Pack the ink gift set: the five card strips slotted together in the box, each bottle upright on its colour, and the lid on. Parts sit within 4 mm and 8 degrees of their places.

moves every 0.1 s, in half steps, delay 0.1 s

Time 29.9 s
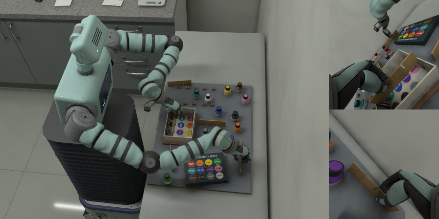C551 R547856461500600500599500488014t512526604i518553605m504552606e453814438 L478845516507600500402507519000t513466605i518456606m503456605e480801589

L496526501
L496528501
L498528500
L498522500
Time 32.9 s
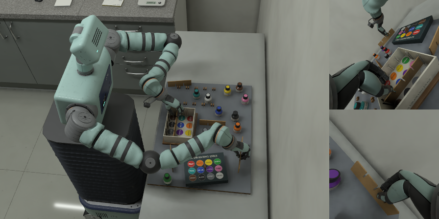C551 R546847461501600500599499488000t513533604i517544605m503543605e454811437 L479845521506600499405506530014t513474605i518447606m503447606e478803599

R441454546498502498500 L504496562500536502500
R422478557 L504498560502536502500
R413494565498502500500e482524489 L503498558502536502500
R412498567498502500500 L503498558502536502500
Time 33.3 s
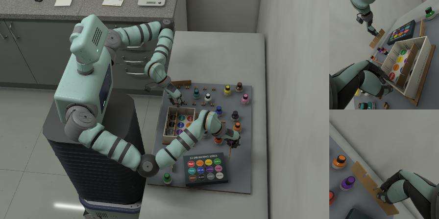C551 R535837470502600498599498487000t513533604i517544605m503543605e451813433 L480844534504600498417505555014t513474605i518447606m503447606e468800622

R412500569498500500500 L504498560502536502500
R412500569498500500500 L504498560500538502500
R410500569498502500500 L503496558500538502500
R410500569 L503496558500536502500
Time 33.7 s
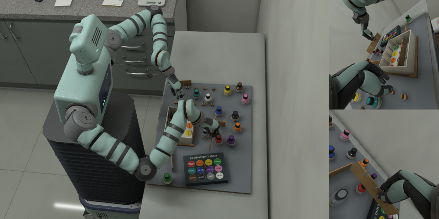C551 R516837484504600496599496486000t513533604i517544605m503543605e448818433 L481844548503600498435503576014t513474605i518447606m503447606e455790640

R412500567498500500500 L505498558502536502500
R412500567e512510535 L503498556502536502500
R421498561498502500500e521484527 L503498556502538502500
R439498546e527464516 L505496558502538500500
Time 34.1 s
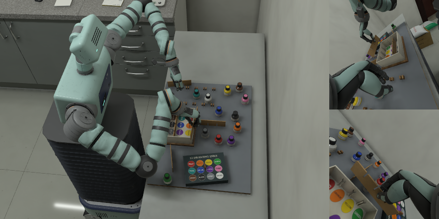C551 R499837497505600495599495486000t513533604i517544605m503543605e449822439 L482844560501600498455502589014t513474605i518447606m503447606e444780647

R460498529e521464507 L505496558502536500500
R482500511500500502500t500511496 L503498556502536502500
L502498548502534500500
L499500535502526500500
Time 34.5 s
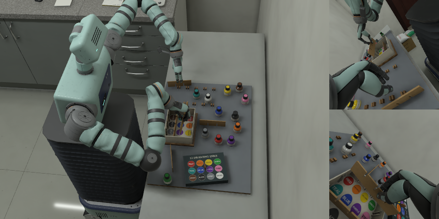C551 R488837506505600494599494485000t513533604i517544605m503543605e453816441 L483844573500600499481501598014t513474605i518447606m503447606e437775650

L499500520502516500500
hold
L498498500500502500500
hold
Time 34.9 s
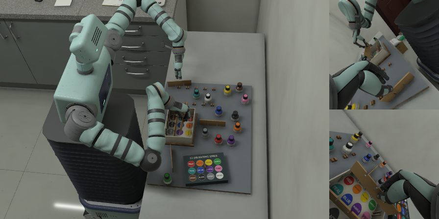C551 R488837506505600494599495485000t512533604i517544605m503543605e453816441 L484845580500600500498500600014t513474605i518447606m503447606e436775651

hold
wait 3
L497496496
R495498497
hold
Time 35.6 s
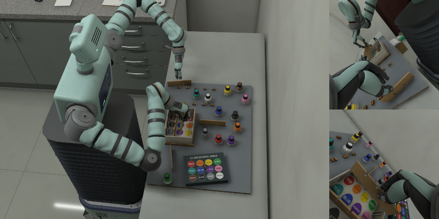C551 R488837506504600494599495485000t512533604i517544605m503543605e453816441 L484845580500600500498500600014t513474605i518447606m503447606e436775651

R498496498
hold
R498498498 L498500498
R495502497498490498500e496500490 L499516496
R495504497497482496500e495496481 L499534494502502500500
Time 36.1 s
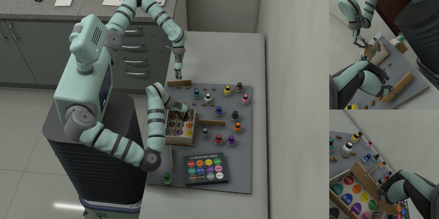C551 R488837506504600494599495485000t512533604i517544605m503543605e453816441 L484845580500600500498500600014t513474605i518447606m503447606e437775650

R497504496 L497536496
R497506496500496500500 L498530498500500500500
R496508499 L498522498
R496510501 L498514498
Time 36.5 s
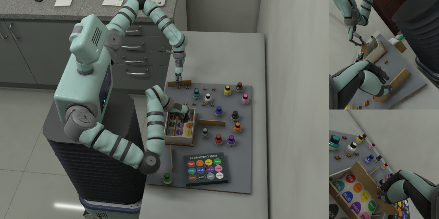C551 R487839506506600493600493494000t512533604i517544605m503543605e452816438 L484853580500600500499500600014t513474605i518447606m503447606e439780650

R498506502 L498508498
R499500504 L498504498
R498500502502500500500
R498500498506500499500
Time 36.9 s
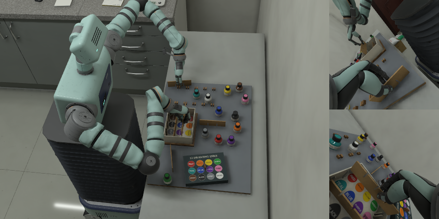C551 R487841506506600493600493494000t512533604i517544605m503543605e451818439 L484856580500600500499500600014t513474605i518447606m503447606e440782650

R497502496508500499500
R497502496506500499500t499511496i500494498
R497502496
R497500496
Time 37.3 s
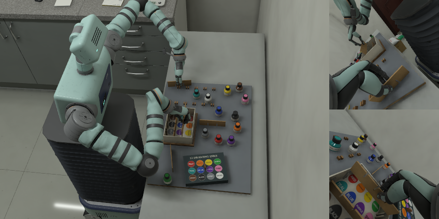C551 R488842506507600498600493494000t512533604i517544605m503543605e450819437 L484856580500600500499500600014t513474605i518447606m503447606e440782650

hold
hold
hold
R496502499502500498500
R496506499501502496500
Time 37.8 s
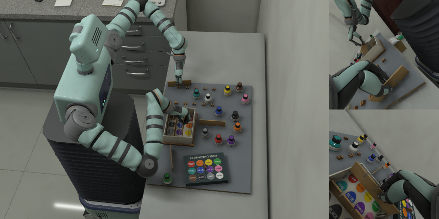C551 R488842506507600498600493493000t512533604i517544605m503543605e449820437 L484856580500600500499500600014t513474605i518447606m503447606e440782650

R496512499
R498516498
R498522498
R498526498
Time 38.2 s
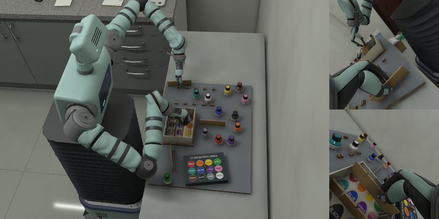C551 R487846506508600498599491493000t512533604i517544605m503543605e448822437 L484856580500600500499500600014t513474605i518447606m503447606e440782650

R498528498
R498528498
R498522498
R496514499
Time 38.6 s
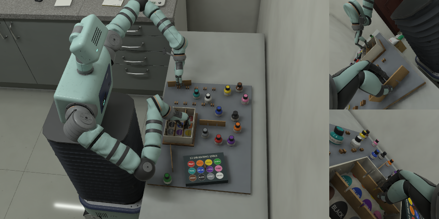C551 R487852506508600498599491492000t512533604i517544605m503543605e446825436 L484856580500600500499500600014t513474605i518447606m503447606e440782650

R498508498
R498504498
hold
hold
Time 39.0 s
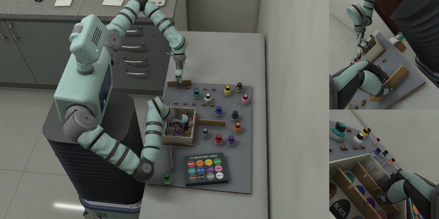C551 R487855506508600498599492493000t511533604i517544605m503544605e445826436 L484856580500600500499500600014t513474605i518447606m503447606e440782650

Rt500508497i500495498m501496498 Lt500496500i500504500m501504500
Rt500503499i500498499m500499499 Lt500494500i500507500m501506500
Rt500499500i500501500m500501500 Lt500494500
Rt500499500i500501500m500501500 Lt500494500i500507500m500506500
Rt500498500i500502500m500502500 Lt500494499i500506499m500506499
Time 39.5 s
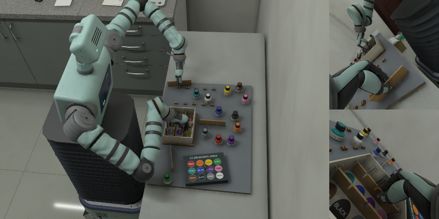C551 R487855506508600498599492493000t512532604i517545605m503544605e445826436 L484856580500600500499500600005t513469605i518452606m504452606e440782650

Rt500498500i500503500m500503500 Lt500498499i500503499m500501499
Rt500494500i500507500m500507500 Lt501494498i500504498m500501499
Rm500507500 Lt501490496i499506497m500502498
Rt501497500 Lt501488495i499508497m500504498
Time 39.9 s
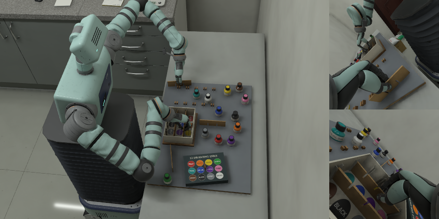C551 R487855506508600498599492493006t512529604i517548605m503548605e445826436 L484856580500600500499500600000t513468605i518455606m504454605e440782650

hold
R498496498 Lt501489496
R498486498i501500500 L498494498
R498474498 L498492498
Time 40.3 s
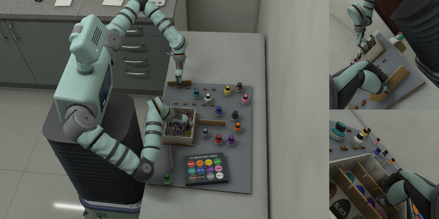C551 R487855506508600498599492493014t512526604i517553606m503553605e445826436 L484856580500600500499500600000t513466604i517456606m504455605e440782650

R495456493500498502500 L498484498
R491442481501498504500 L497472496
R478456451502496510500 L496452488500504498500
R467480420503492516500 L498436476498506498500
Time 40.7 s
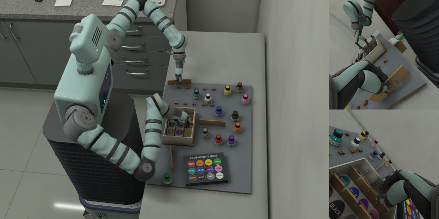C551 R487847504507600499600493493014t512526604i518553606m503553605e446823435 L484853579500600500499500600000t512466604i517456606m504455605e439780650

R462492405501490518500 L497438454498506498500
R462496403501490518500 L496448436500506498500
R462500405501492520500 L497462421498506498500
R463500411499492520500 L498476413498506498500e559516464
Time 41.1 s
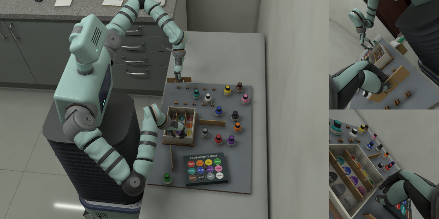C551 R479844485495600500600505500014t512526604i518553606m503553605e435818416 L484841570502600499504501600000t512466604i517456606m504455605e442778648

R470502430498492514500 L497486407497506496500
R480504453500494510500 L497492405495506497500
R488504476 L497496405495506497500
L499496403497506496500
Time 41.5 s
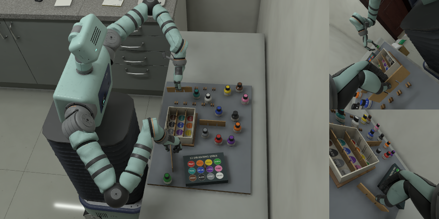C551 R473845470483599499598517506014t512526604i518553606m503553605e422813404 L484837550503600497508503600000t512466604i517456606m504455605e456782639

L499498403497506496500
L497498407495506497500
L496498426495506497500
L496498448498504498500
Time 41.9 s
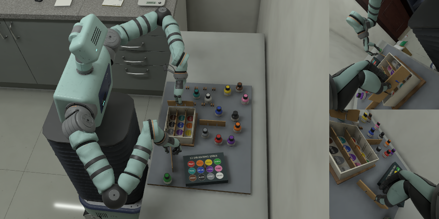C551 R472845469482598499598518506014t512526604i518553606m503553605e421813403 L484837528505600495513504599000t512466604i517456606m504455605e469787623

L496496474
L497496494
hold
hold
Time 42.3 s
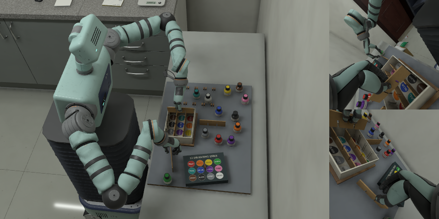C551 R472845468483598499598518506014t512526604i518553606m503553605e421813403 L484837521505600494515505599000t512466604i517456606m504455605e473789617

hold
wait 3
R500498502 L498498502
hold
hold
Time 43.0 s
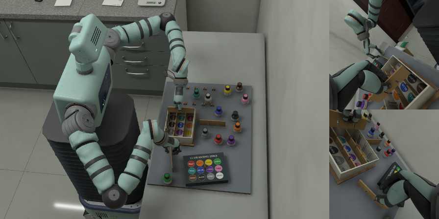C551 R472845469482598499598518506014t512526604i518553606m503553605e421813403 L484837521505600494515505599000t512466604i517456606m504455605e473789617

hold
R500512502 L499502504494498501500
R502530502 L499508506488494502500
R500534502 L499508506490496502500e494510513
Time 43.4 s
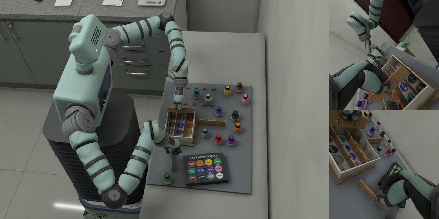C551 R473848469482598499598518506014t512526604i518553606m503553605e421814404 L484838521505599491514508599000t512466604i517456606m504455605e472790618

R498530500 L496506503
R498522500500498500500 L498508498
R498514500 L498510500
R498510500 L494506501
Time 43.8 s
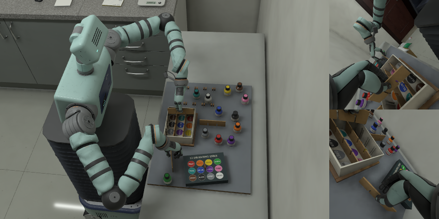C551 R473854469482598499598518507014t512526604i518553606m503553605e419819404 L484841522504599488513511599000t512466604i517456606m504455605e471791620

L490500502
L494500501501500504500
R498498500 L498500500501500508500
L502502500501500508500
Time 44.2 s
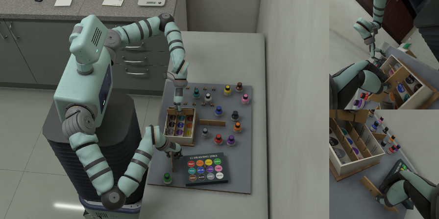C551 R473856469482598499598518507014t512526604i518553606m503553605e419820405 L483842522503599488513511599000t512466604i517456606m504455605e471792620

L502502500501500506500
L500500500501500504500
L500498502
hold
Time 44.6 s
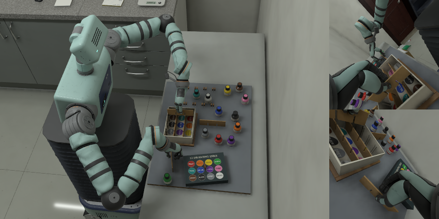C551 R473856469482598499598518507014t512526604i518553606m503553605e419820405 L484843522498599489512511599000t512466604i517456606m504455605e472793619

L498498500
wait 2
L498502500
L498508500
L498512500
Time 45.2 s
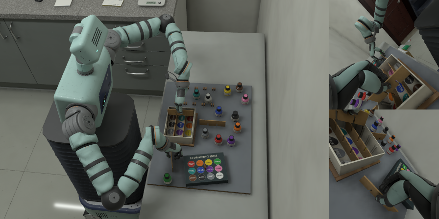C551 R473856469482598499598518507014t512526604i518553606m503553605e419820405 L484843522498599489512511599000t512466604i517456606m504455605e472793619

L498516500
L498522500
L498526500
L498528500
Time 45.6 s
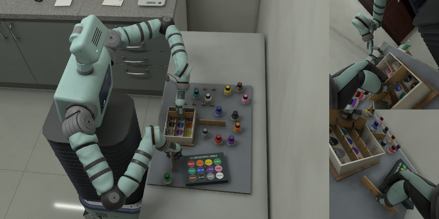C551 R473856469482598499598518507014t512526604i518553606m503553605e419820405 L484847522498599489512511599000t512466604i517456606m504455605e471796619

L498528500
L498522500500498500500
L498514500
L498508500
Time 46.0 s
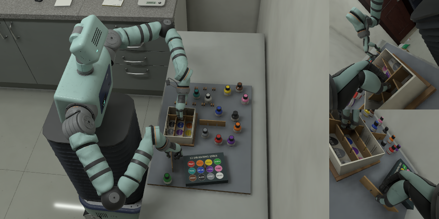C551 R473856469482598499598518507014t512526604i518553606m503553605e419820405 L484854522498599489511511599000t512466604i517456606m504455605e471800618

L496504501
hold
hold
hold
